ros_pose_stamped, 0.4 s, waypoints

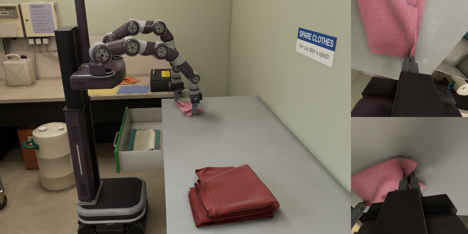R 566 10 822, 4 11 -99, 6 -99 -10, 10. L 460 209 830, -1 -1 -100, -98 -22 1, 3. Base. Camera 393 -1794 1534, 3 92 -38, 100 -4 -2
right_pose: {position: {x: 0.5657, y: 0.0104, z: 0.8218}, orientation: {x: -0.998, y: -0.029, z: -0.021, w: 0.052}}
right_gripper: {position: 0.0101}
left_pose: {position: {x: 0.4600, y: 0.2085, z: 0.8303}, orientation: {x: 0.780, y: -0.626, z: 0.000, w: 0.004}}
left_gripper: {position: 0.0027}
base: {forward: 0.0000, left: 0.0000, turn_left: 0.000}

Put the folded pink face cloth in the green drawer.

right_pose: {position: {x: 0.5657, y: 0.0103, z: 0.8214}, orientation: {x: -0.998, y: -0.028, z: -0.021, w: 0.052}}
right_gripper: {position: 0.0057}
left_pose: {position: {x: 0.4545, y: 0.2080, z: 0.8301}, orientation: {x: 0.780, y: -0.626, z: -0.001, w: 0.004}}
left_gripper: {position: 0.0317}
base: {forward: 0.0000, left: 0.0001, turn_left: 0.000}
